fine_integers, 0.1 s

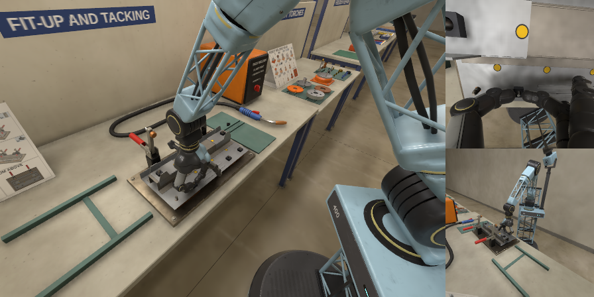R 592 -188 858, -4 -3 -100, -57 -82 4, 11, tips 0 -20 158, 30 108 170, 0 14 160, -30 100 175. Base. Camera 472 284 1433, 4 -77 -64, -99 -10 5
59182,-18816,85808,29627,-9253,-458,1136,0,-2047,15835,3034,10815,17019,0,1419,16003,-3034,9951,17479,0,0,0

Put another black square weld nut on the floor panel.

59187,-18815,85764,29666,-9252,-419,1294,0,-2146,15835,3034,10877,16987,0,1518,16002,-3034,9907,17503,-2,-3,-1
